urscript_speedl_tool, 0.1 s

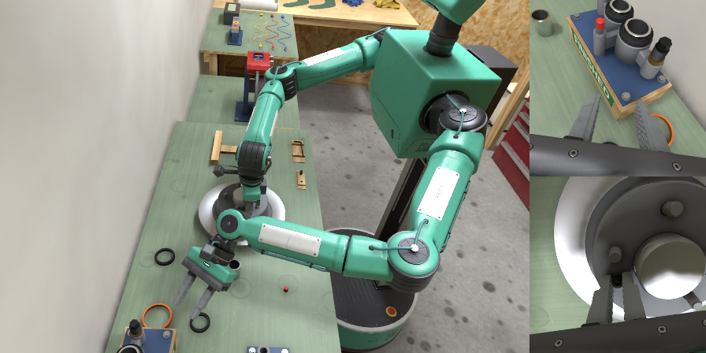R 22 840 780, 1 100 1, -11 -1 99, 12. L -106 789 429, -46 65 -61, -80 0 60, 41. Base. Camera 942, 6 67 74, 100 -8 0

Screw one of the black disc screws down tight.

speedl(in_tool([-0.004, 0.006, 0.000, 0.00, 0.00, 2.20]), a=5) # right
rq_move(255) # right
speedl(in_tool([0.000, 0.000, 0.000, 0.00, 0.00, 0.00]), a=5) # left
rq_move(161) # left
set_base([0.000, 0.000, 0.00])
